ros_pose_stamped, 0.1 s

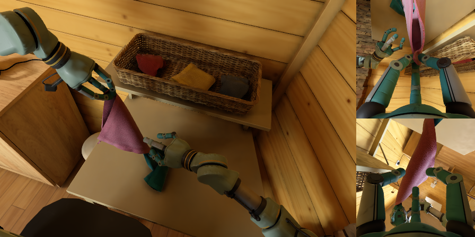R 461 -30 259, 34 85 -41, -93 36 -3, 50, tips 0 -33 146, 29 16 147, -28 16 147. L 480 112 429, 28 -48 -83, 49 82 -30, 1, tips 0 14 147, 6 -2 149, -5 -3 149. Base. Camera 118 -174 874, 60 13 -79, 29 -95 7
right_pose: {position: {x: 0.4609, y: -0.0297, z: 0.2594}, orientation: {x: -0.482, y: 0.688, z: 0.297, w: 0.454}}
right_gripper: {position: 0.0497}
right_thumb: {thumb_x: 0.0000, thumb_y: -0.0328, thumb_z: 0.1464}
right_index: {index_x: 0.0287, index_y: 0.0162, index_z: 0.1465}
right_middle: {middle_x: -0.0283, middle_y: 0.0164, middle_z: 0.1469}
left_pose: {position: {x: 0.4798, y: 0.1117, z: 0.4294}, orientation: {x: 0.220, y: 0.932, z: -0.209, w: 0.198}}
left_gripper: {position: 0.0006}
left_thumb: {thumb_x: 0.0000, thumb_y: 0.0138, thumb_z: 0.1468}
left_index: {index_x: 0.0055, index_y: -0.0018, index_z: 0.1490}
left_middle: {middle_x: -0.0046, middle_y: -0.0026, middle_z: 0.1489}
base: {forward: 0.0000, left: 0.0000, turn_left: 0.000}

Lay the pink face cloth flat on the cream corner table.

right_pose: {position: {x: 0.4607, y: -0.0298, z: 0.2594}, orientation: {x: -0.482, y: 0.688, z: 0.296, w: 0.454}}
right_gripper: {position: 0.0498}
right_thumb: {thumb_x: 0.0000, thumb_y: -0.0326, thumb_z: 0.1464}
right_index: {index_x: 0.0290, index_y: 0.0162, index_z: 0.1471}
right_middle: {middle_x: -0.0286, middle_y: 0.0166, middle_z: 0.1469}
left_pose: {position: {x: 0.4843, y: 0.1131, z: 0.4345}, orientation: {x: 0.123, y: 0.953, z: -0.209, w: 0.182}}
left_gripper: {position: 0.0194}
left_thumb: {thumb_x: 0.0000, thumb_y: -0.0038, thumb_z: 0.1377}
left_index: {index_x: -0.0212, index_y: 0.0120, index_z: 0.1288}
left_middle: {middle_x: 0.0214, middle_y: 0.0118, middle_z: 0.1286}
base: {forward: 0.0002, left: 0.0000, turn_left: 0.000}
